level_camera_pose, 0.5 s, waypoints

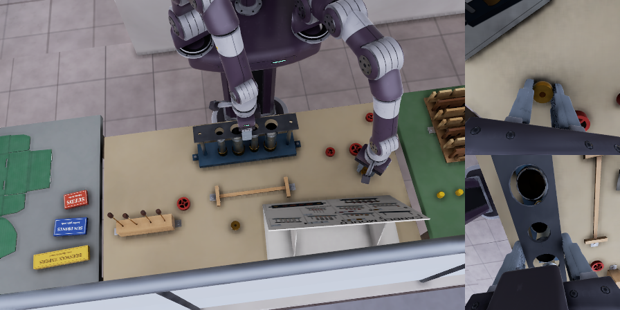R -23 1182 613, 0 100 0, 12 0 -99, 56. L 377 1346 523, 0 100 1, -79 0 61, 28. Base. Camera 2162, -5 91 40, 100 5 0
R494796403500600500512500401056 L594836381500600501421500561028 B500500500

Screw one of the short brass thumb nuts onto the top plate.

R494797403500600500512500401046 L594836381500600501421500561000
